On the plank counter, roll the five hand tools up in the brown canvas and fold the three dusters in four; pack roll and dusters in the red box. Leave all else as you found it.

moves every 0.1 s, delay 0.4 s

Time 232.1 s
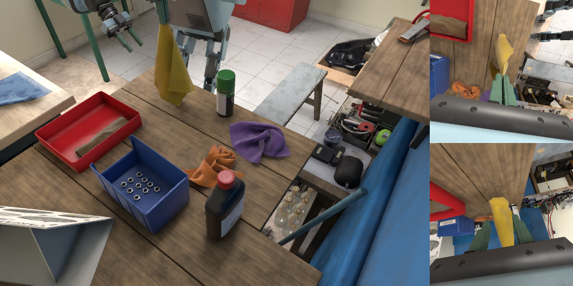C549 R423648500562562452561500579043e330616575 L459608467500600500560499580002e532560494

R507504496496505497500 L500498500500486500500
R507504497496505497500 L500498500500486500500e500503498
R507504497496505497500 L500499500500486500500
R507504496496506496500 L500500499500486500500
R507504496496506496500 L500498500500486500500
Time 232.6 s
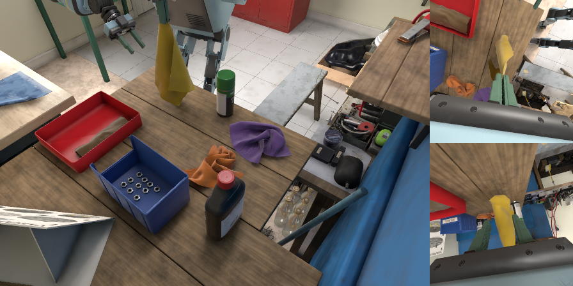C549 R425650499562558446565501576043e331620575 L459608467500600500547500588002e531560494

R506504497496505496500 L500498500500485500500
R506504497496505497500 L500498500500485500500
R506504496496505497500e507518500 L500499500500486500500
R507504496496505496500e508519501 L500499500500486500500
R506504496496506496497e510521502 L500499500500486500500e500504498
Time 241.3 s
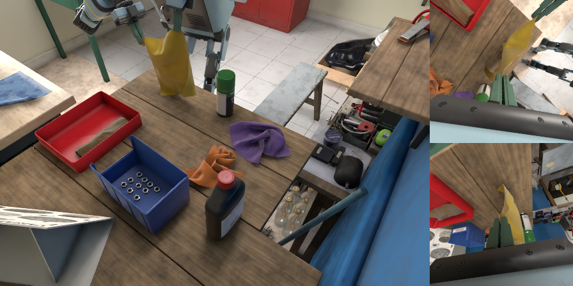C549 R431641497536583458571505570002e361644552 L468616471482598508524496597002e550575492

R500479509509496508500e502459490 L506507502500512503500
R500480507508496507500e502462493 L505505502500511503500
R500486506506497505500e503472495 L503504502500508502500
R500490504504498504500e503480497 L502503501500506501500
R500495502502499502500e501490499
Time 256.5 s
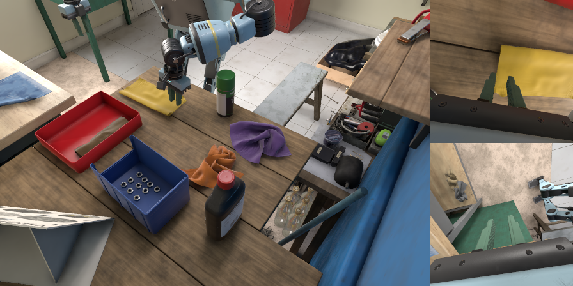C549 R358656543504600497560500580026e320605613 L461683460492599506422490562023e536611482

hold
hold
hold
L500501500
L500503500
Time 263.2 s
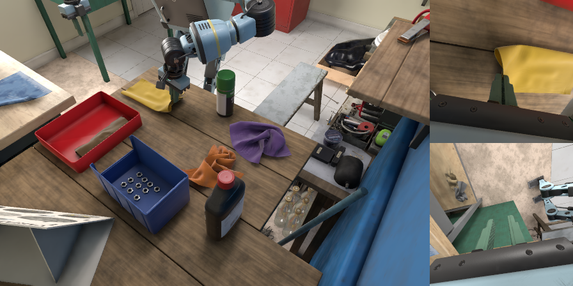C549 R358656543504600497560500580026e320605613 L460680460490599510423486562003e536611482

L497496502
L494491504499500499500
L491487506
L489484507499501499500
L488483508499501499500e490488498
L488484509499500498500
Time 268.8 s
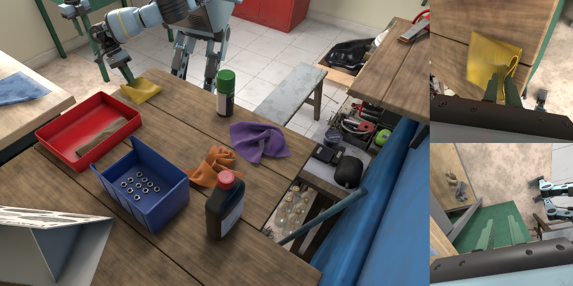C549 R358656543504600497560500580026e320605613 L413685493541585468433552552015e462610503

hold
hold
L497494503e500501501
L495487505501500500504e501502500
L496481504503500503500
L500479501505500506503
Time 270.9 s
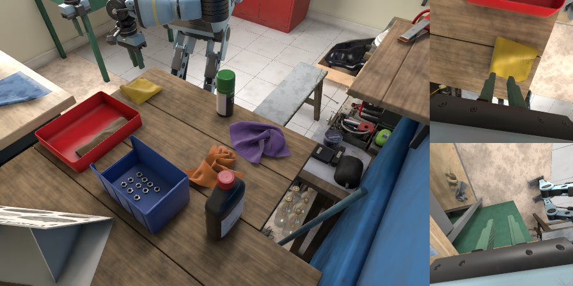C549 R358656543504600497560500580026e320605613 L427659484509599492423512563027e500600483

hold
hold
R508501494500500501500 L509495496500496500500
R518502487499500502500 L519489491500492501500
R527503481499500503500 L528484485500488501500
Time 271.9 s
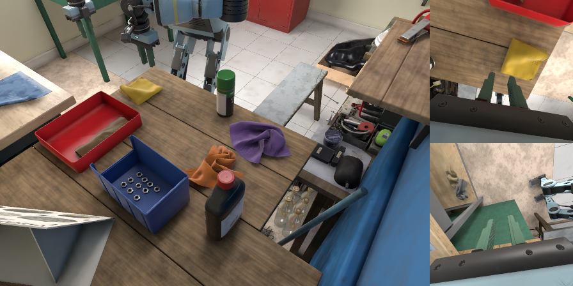C549 R365657538501600496560503580026e320606604 L440651476503600497416504555027e515598480

R534506477498500503500e519500457 L537484483500485501500
R533507478498500503500e521499459 L538485484500485501500
R532507480498500502500 L540487486500485501500
R531508481498500501500 L541489487500485500500
R530509481498500501500 L542492488500485500500e531498511
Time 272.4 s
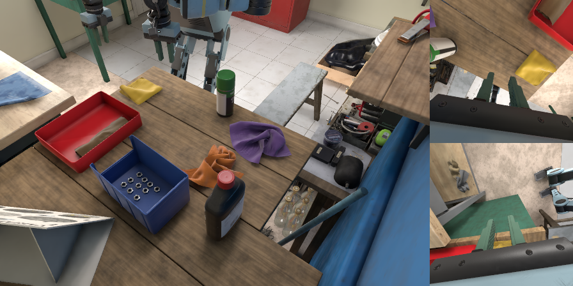C549 R383659526496600492559509580026e327607580 L458641467501600500405501530030e533594482

R530511482 L542494488500485500500e530498513
R530511483498500501500 L543494489500485500500e528500513
R529511483 L543495489501485499500e527502514
R529510483498500501500 L542495489500486500500e525502514
R529510483 L542495489500485500500e524501515
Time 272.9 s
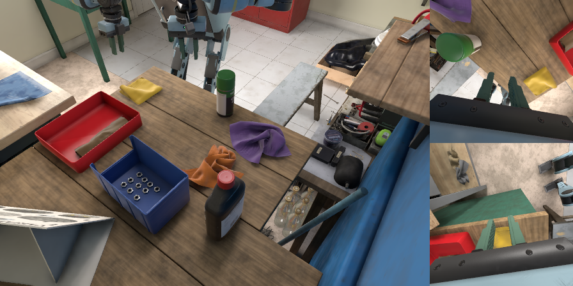C549 R400663515492599489559513579026e339608560 L480634459500600500400500502030e551593487

R529510483498500501500 L543494490500485500500
R529511483 L542495490500485499500
R527510484498500501500 L538494490500487500500
R522508486 L533495492500489500500
R517506490 L525497494500491500500
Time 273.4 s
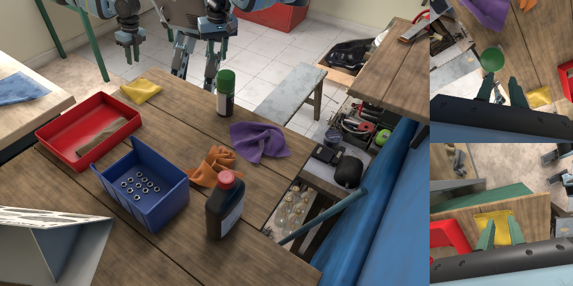C549 R416669505490599487559516579026e353611547 L503631453500600500403500475030e566593495

R512505493499500500500 L517498496500494499500
R506503497 L508499497500497499500
hold
L500500500
hold
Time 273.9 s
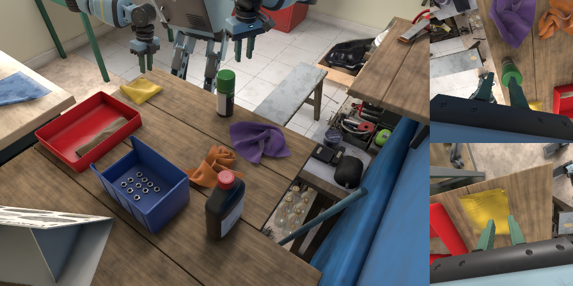C549 R429674498488598485559519579026e366614539 L522629448499600500412499453030e574595501

hold
R500505499501500500500
R499511499502500499500
R499516499502500498500
R499519498502500498500
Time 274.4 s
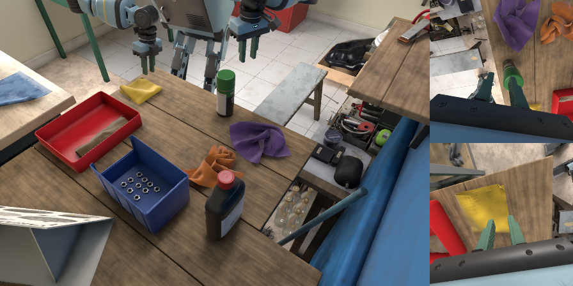C549 R431675497488598484559520578026e367615538 L524628448500600500413500451030e575595502

R500519498502500498500
R500516499502500499500
R500512499502500499500
R500508499
R500504500
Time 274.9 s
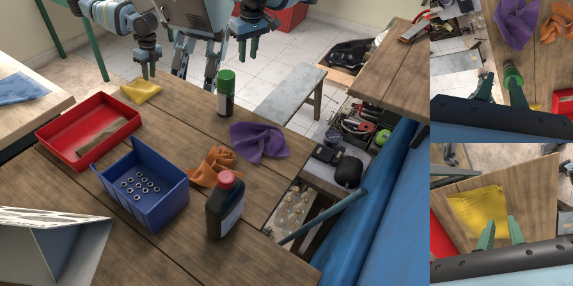C549 R430682496491599488559516579026e367619538 L524628448500600500413500451030e575595502

hold
hold
hold
R500501500
R500502499
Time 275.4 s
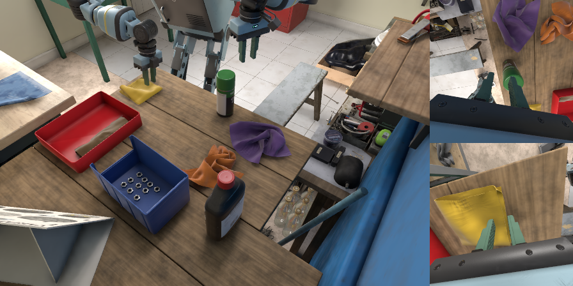C549 R430687496492599490559513579026e368622539 L524628448500600500413500451030e575595502

R500504499
R500504500
R499504500
R499504499
R500504499500500499497
R500505499
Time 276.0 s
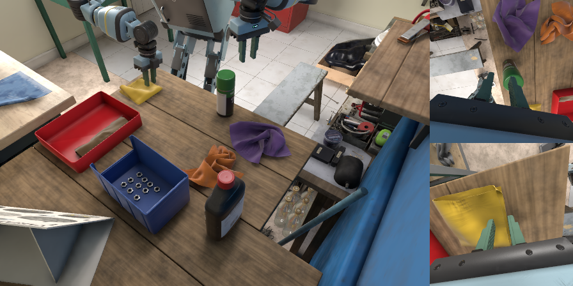C549 R430688496492599490559513579026e368622539 L524628448500600500413500451030e575595502

hold
R499504499
R499504498499500501495
R499503498
hold
hold
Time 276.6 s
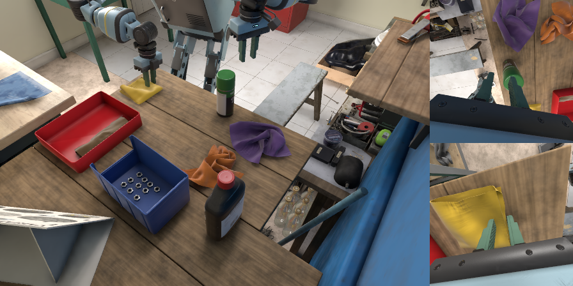C549 R430689496493599490559512580024e368623539 L524628448500600500413500451030e575595502

R498503498500500500494
R498504497
hold
R499503499
R499503499500500500494
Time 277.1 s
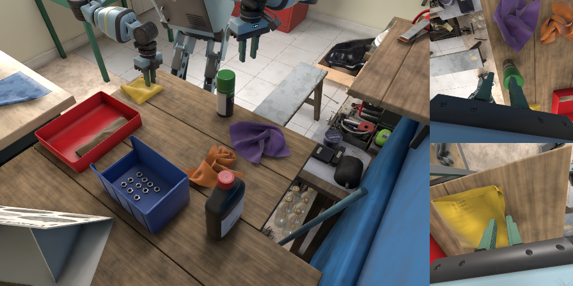C549 R430689496492599490559513580020e368623539 L524628448500600500413500451030e575595502

R498504499
R498504499
hold
R498504499500501500495
hold
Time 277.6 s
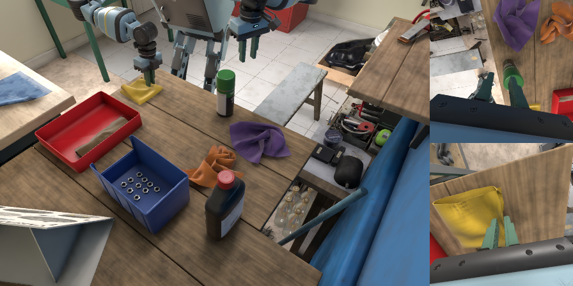C549 R430689495492599490559513580012e368623539 L524628448500600500413500451030e575595502

hold
R498504499
hold
hold
R498504499
hold
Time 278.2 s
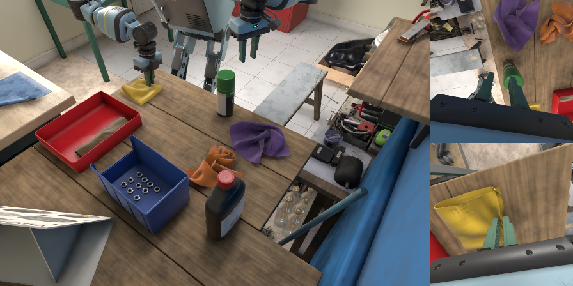C549 R430688495493599489559513579009e368623539 L524628448500600500413500451030e575595502

hold
hold
hold
hold
hold
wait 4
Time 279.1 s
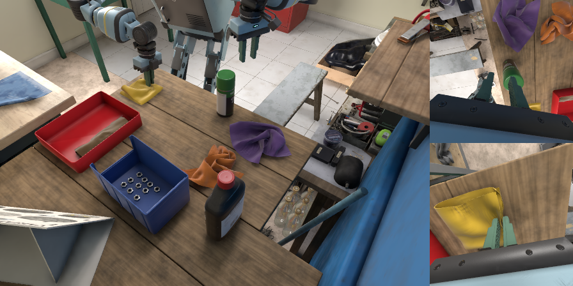C549 R430688495493599489559513579008e368623539 L524628448500600500413500451030e575595502

hold
R498504500
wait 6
R498505500
hold
R498504500
hold
hold
hold
hold
hold
R498505500
hold
hold
R498504500
hold
hold
hold
hold
R498505500
hold
hold
R498504500
hold
hold
hold
R498505500
hold
hold
R498504500
hold
hold
hold
R497505499
hold
R498504499
R498504500
hold
hold
R500500500500500500500
hold
hold
hold
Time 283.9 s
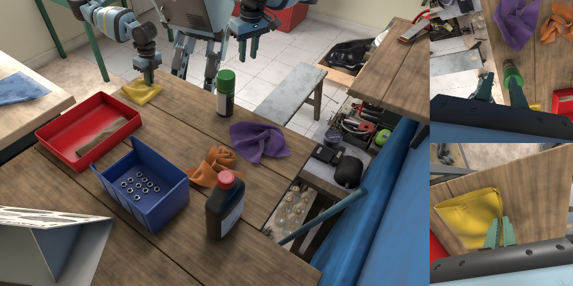C549 R430688495493599489559513579008e368623539 L524628448500600500413500451030e575595502

hold
R500500500
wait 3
R500501500500500500497
hold
hold
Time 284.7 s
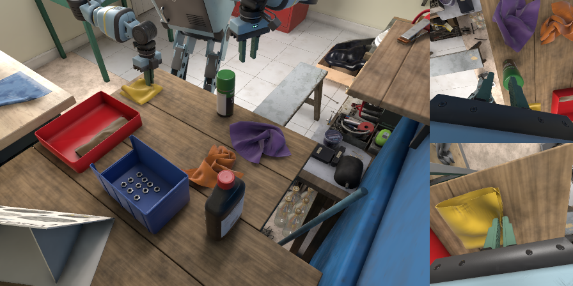C549 R430688495493599489559513579007e368622539 L524628448500600500413500451030e575595502

hold
hold
hold
R500502501500500500490
hold
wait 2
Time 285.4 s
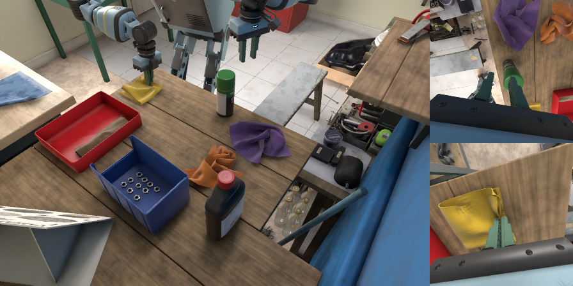C549 R430687494493599489559514579003e368622539 L524628448500600500413500451030e575595502

R499500500500500501500
R497500500500500502500
R497497500499500502500
R498491499498500502500
R499488499497500503500
R500487499497500503500
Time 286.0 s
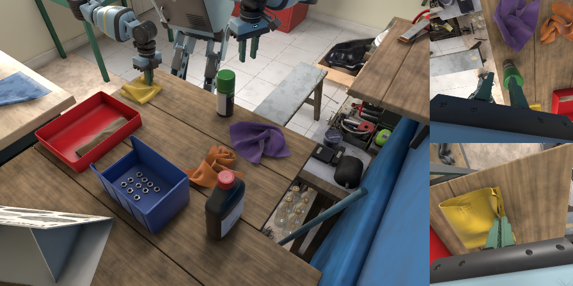C549 R430687495492599488559514579003e368622539 L524628448500600500413500451030e575595502

R500489499497500502500 L500500500
R500490499497500502500
R499492500498500502500
R499495500
R500498500
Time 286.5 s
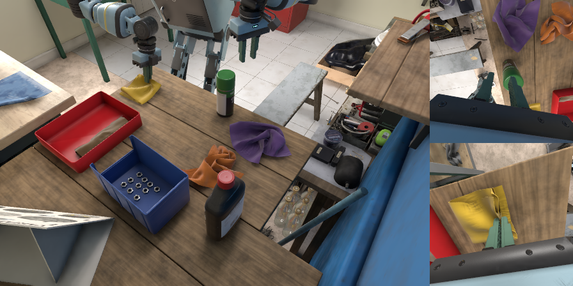C549 R429683494488598485559520579003e368619538 L524628448500600500413500451030e575595502

hold
hold
R500501500497500502500
R501503500495500503500
R501505501494500504500
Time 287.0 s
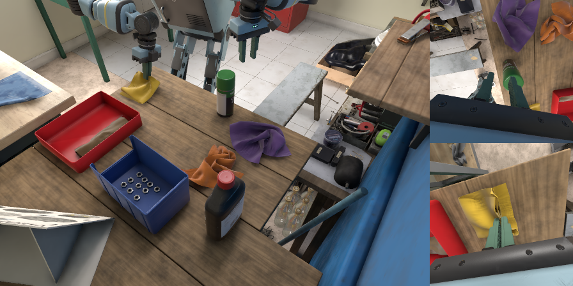C549 R429679494485597482558523578003e368617538 L524628448500600500413500451030e575595502

R501506501494500505500
R501507501493500506500
R501507501492500505500
R501506501492500505500
R501506501493500505500
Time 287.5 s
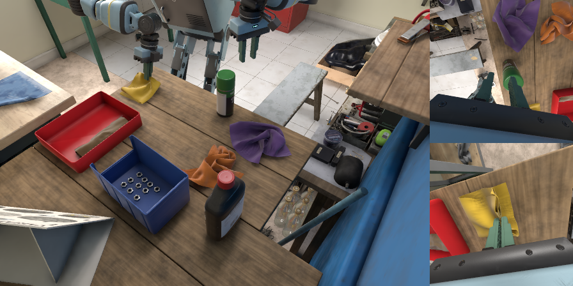C549 R429681494481595475557531576003e369617538 L524628448500600500413500451030e575595502

R501505501494500505500
R501504501494500504500
R501503501495499503500
R500503500497500502500
hold
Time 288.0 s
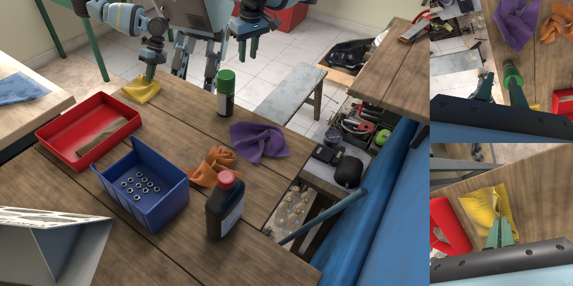C549 R429684495472589463553546571003e372618536 L524628448500600500413500451030e575595502

hold
R500500500
hold
R500500500500500500510
R499499499500500500506
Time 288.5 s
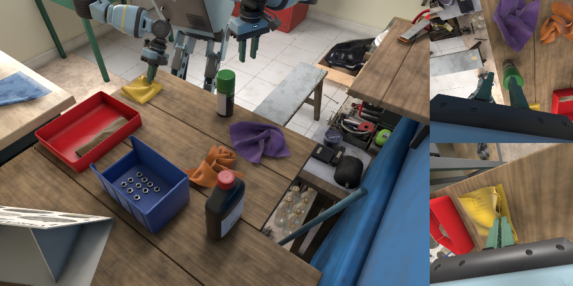C549 R430685495469585458551552568003e374619536 L524628448500600500413500451030e575595502

R499498498500500500504
R498497498
R499497499
R500496501
R502495502
hold
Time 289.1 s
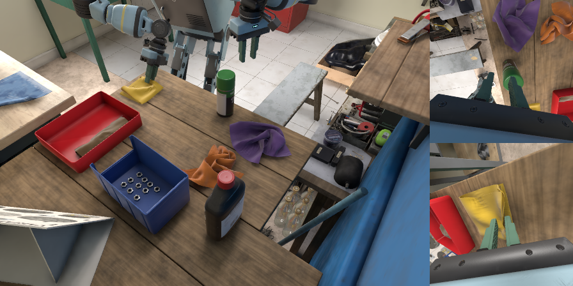C549 R429685494469585458551552568016e374619536 L524628448500600500413500451030e575595502

hold
R500500500
hold
R500499501
R503493504
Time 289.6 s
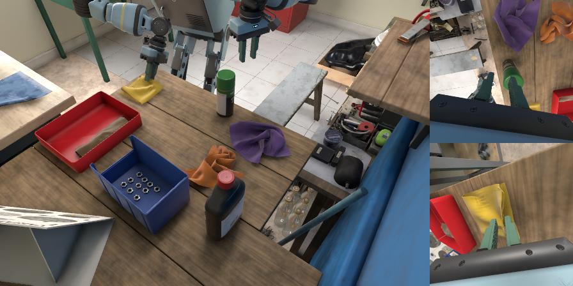C549 R430683495469585458551552568016e374618535 L524628448500600500413500451030e575595502

R505487507500500500503
R507484507501503499500
R506484504502507498500
R504487499503511497500
R502490496503514495504
R501492495504515495500
R501492495504515495500e506492497
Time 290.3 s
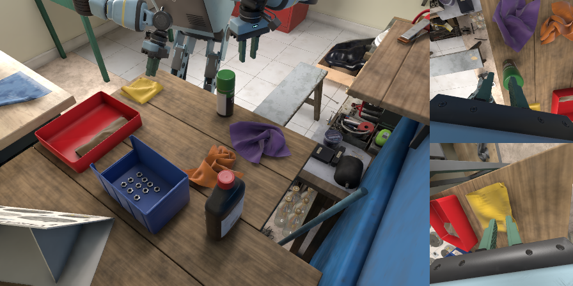C549 R432678497468586460554551567019e375616535 L524628448500600500413500451030e575595502

R501492494504515495500e506491497
R501491494503515495503e504491498
R501493494503515495500e505494498
R501493493503515495500e505492498
R501494493503515494500e505495498
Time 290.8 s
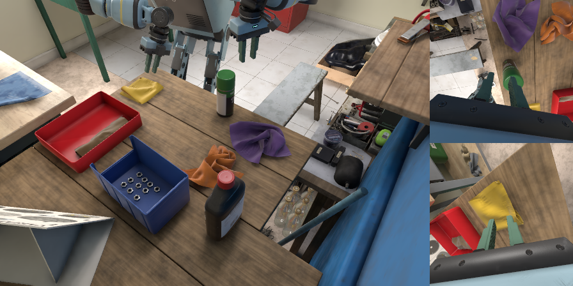C549 R433672495467591474574542553023e378614534 L524628448500600500413500451030e575595502

R501495493503515494500
R501498493501514495500
R500498493500515495503
R500499493499515495500
R500499493499515495500
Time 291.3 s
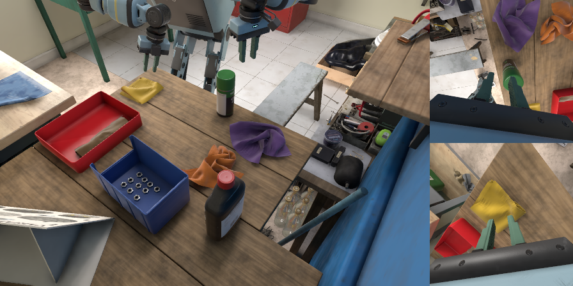C549 R433668491471595488589531532026e380611533 L524628448500600500413500451030e575595502

R501499493499515495500
R500500492499516495500
R500501492499515495500
R500501492499515495503
R500501492499515495500
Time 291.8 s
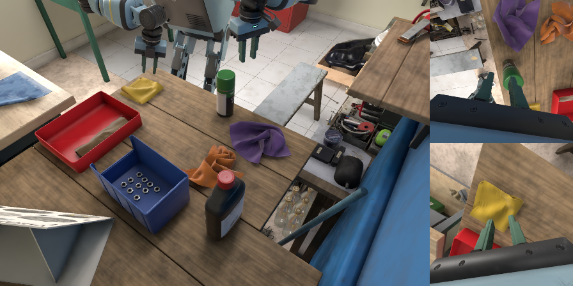C549 R433668488478597496597522506029e381612533 L524628448500600500413500451030e575595502

R500500492499515495500
R500500492499515495500
R500501492499515495500
R500501492499515495500
R500501491499515495500
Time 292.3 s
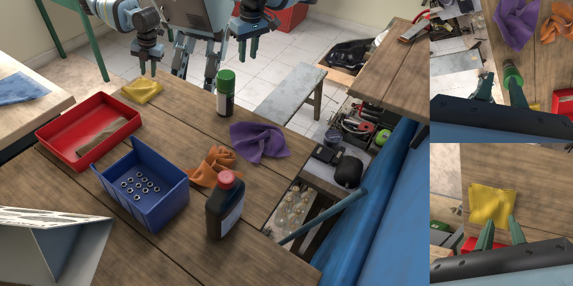C549 R433668483487599499597513477029e381614533 L524628448500600500413500451030e575595502

R500500492499514496500
R501500493499512496500
R501500495499509497500
R500501497500506498500
R500500498500503499500
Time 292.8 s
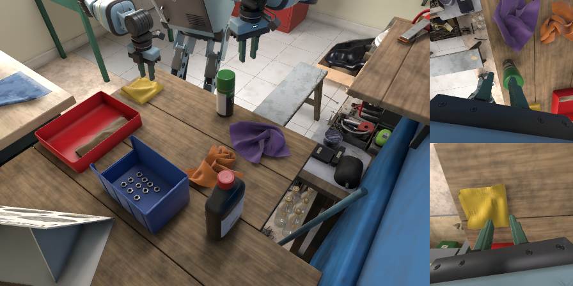C549 R433668479496600500587504451032e381616533 L524628448500600500413500451030e575595502

R500500499
hold
hold
R500506501501500501500
R500512501501499502500
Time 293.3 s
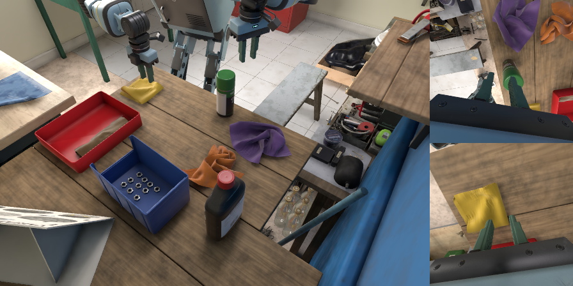C549 R434668477500600500580500440032e381617533 L524628448500600500413500451030e575595502

R500518501502498502500
R500521500502498502500
R500522501502499502500
R501522501502499503500
R500520501502498503500
R500517500502498502500
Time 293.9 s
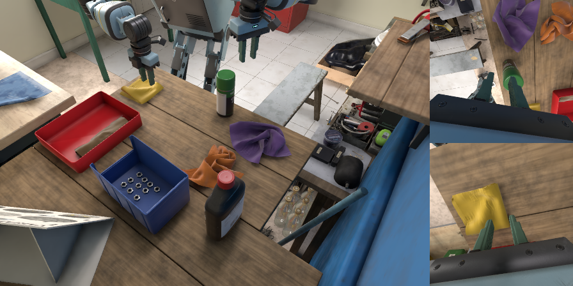C549 R434673477498600502581503442032e383619533 L524628448500600500413500451030e575595502

R500513501
R500509501501499501500
R500505500500500501500
hold
R500500500
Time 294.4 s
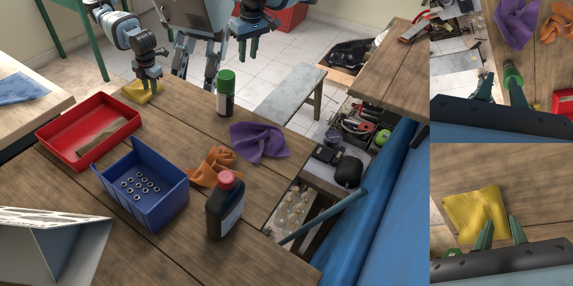C549 R434684478493600505583509444032e387624533 L524628448500600500413500451030e575595502

hold
hold
R500501500
R500503500
R500504500
R500504500
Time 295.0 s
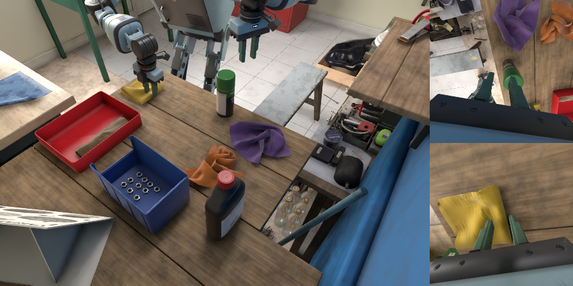C549 R434687478492600506583510445032e388625533 L524628448500600500413500451030e575595502

R499504500
R499504501500500500491
R500503500
R500501500
R500502500
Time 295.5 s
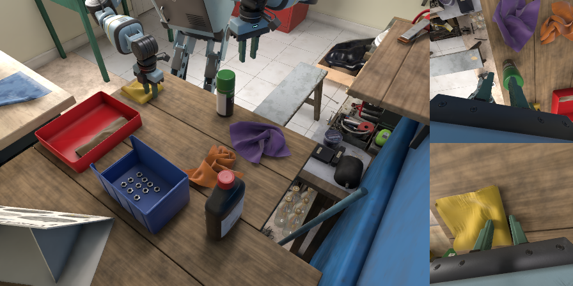C549 R434688478492600506583510445032e389625533 L524628448500600500413500451030e575595502

R500503500
R500503500
hold
R500504500
hold
hold
hold
hold
hold
hold
R500503500
hold
hold
R500504500
hold
hold
hold
hold
hold
hold
R500503500
hold
R500504500
hold
hold
hold
hold
hold
hold
hold
R500503500
hold
R500504500
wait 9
R500503500
hold
R500504500
hold
R500504500500500500491
hold
hold
hold
R499504501500500500493
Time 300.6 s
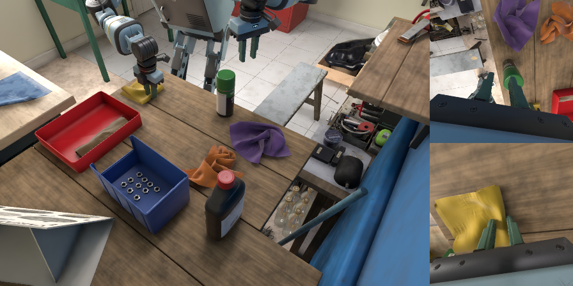C549 R433689478492600506583510444023e389626533 L524628448500600500413500451030e575595502

hold
hold
hold
hold
hold
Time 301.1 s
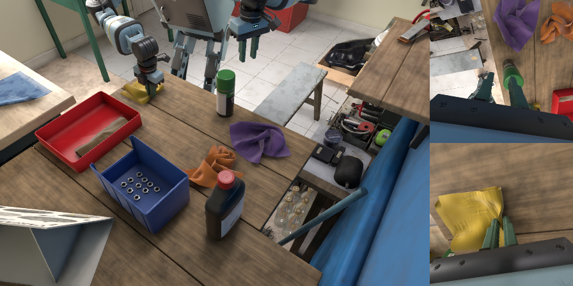C549 R434689478492600505583510445008e389626533 L524628448500600500413500451030e575595502

hold
hold
hold
hold
hold
R498503500
hold
R499504501
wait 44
R500500500
hold
R500501500500500500495
hold
hold
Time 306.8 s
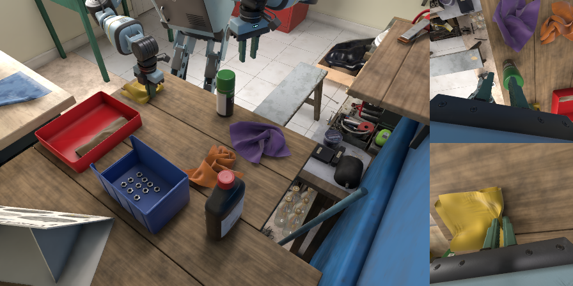C549 R434689478492600505583510445008e388626533 L524628448500600500413500451030e575595502

R499500500500500500505
hold
R500501500500500500495
hold
hold
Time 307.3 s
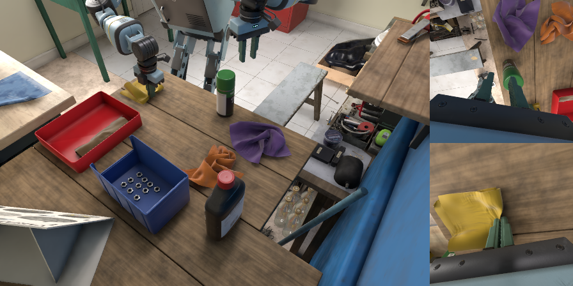C549 R434689478492600505583510445002e389626533 L524628448500600500413500451030e575595502

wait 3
R498495501501500501500
R496490502502500501500
R494482503502500502500
R493477504502500502500
R492474504502498502500
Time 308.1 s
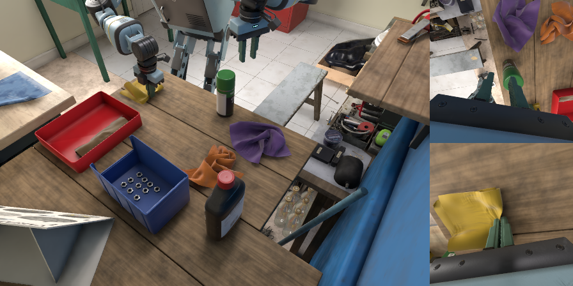C549 R434689478492600505583510445002e388626533 L524628448500600500413500451030e575595502

R492475504502496501500
R493475503502495500500
R493475503501494500500
R492474504501493500500
R492475504501492499500
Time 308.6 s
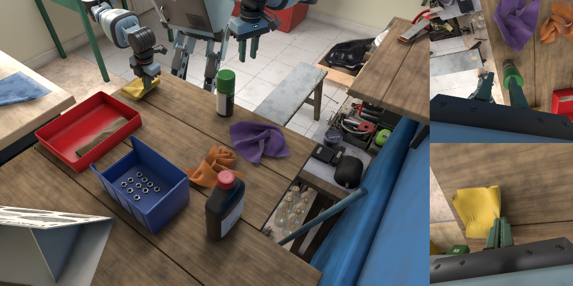C549 R430679479489599508583514446002e386621533 L524628448500600500413500451030e575595502

R492475503502492499500e491482501
R492476501501492500500e492477501
R493481500500490501500e494481501
R494487499499488502500
R495491498498487503500
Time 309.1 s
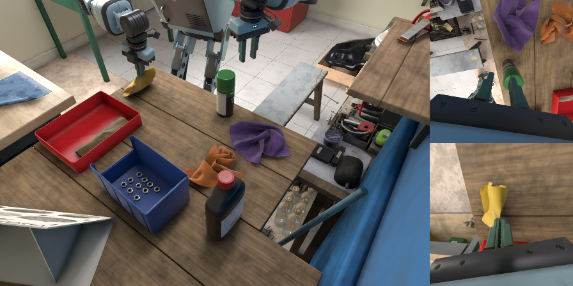C549 R426665481488599509589515456002e381614533 L524628448500600500413500451030e575595502

R495492497498487503500
R495493497498487503500
R495493497498487503500
R495492497497487503500
R495492496497486503500
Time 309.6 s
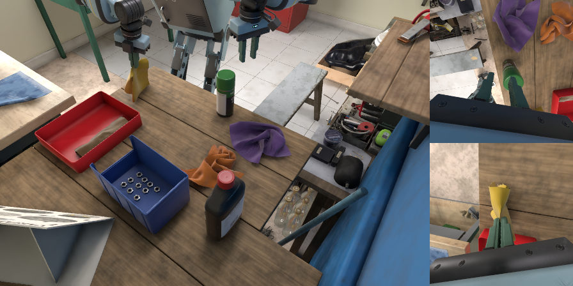C549 R423656481484599505595516475002e378605533 L524628448500600500413500451030e575595502

R496493496497486503500
R496493496498487504500
R495493496498487504500
R495494495498486503500
R495495495497486503500
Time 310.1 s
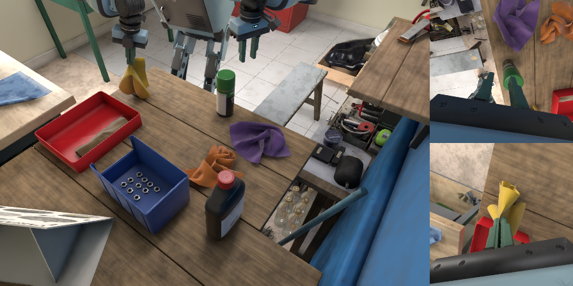C549 R420652479479598496598521498002e376602534 L524628448500600500413500451030e575595502

R495495495497487503500
R494495494497488505500
R494496493497489507500
R494497492497489508500
R493497492496489508500
